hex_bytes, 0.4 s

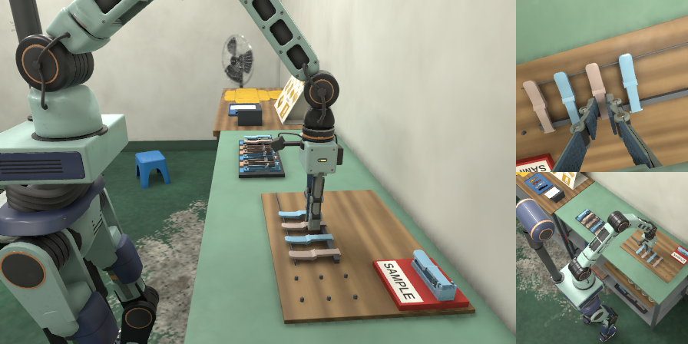R 120 397 710, 0 100 -1, -7 1 100, 17. Base. Camera 435, 0 38 93, 100 0 0

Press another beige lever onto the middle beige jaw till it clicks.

82A94B643800800800FFD800800800
